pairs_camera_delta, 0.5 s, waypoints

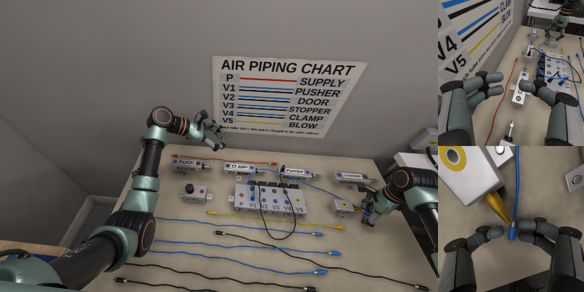R 527 246 685, 0 66 75, 56 -62 54, 20, tips 0 -19 129, 12 18 130, -12 18 130. L 18 -27 695, 85 22 47, 17 74 -65, 22, tips 0 20 129, 12 -19 131, -12 -19 131. Base. Camera 676, 0 -66 -75

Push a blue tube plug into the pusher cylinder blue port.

R: position x=+1 y=+1 z=+1 rotation rx=-0.1 ry=+0.0 rz=+0.1 grip=-20 thumb thumb_x=+0 thumb_y=+16 thumb_z=-8 index index_x=+0 index_y=-15 index_z=-6 middle middle_x=+0 middle_y=-15 middle_z=-6 | L: position x=+1 y=+0 z=+1 rotation rx=-0.1 ry=+0.0 rz=+0.0 grip=+1 thumb thumb_x=+0 thumb_y=+0 thumb_z=+0 index index_x=+0 index_y=+0 index_z=+0 middle middle_x=+0 middle_y=+0 middle_z=+0
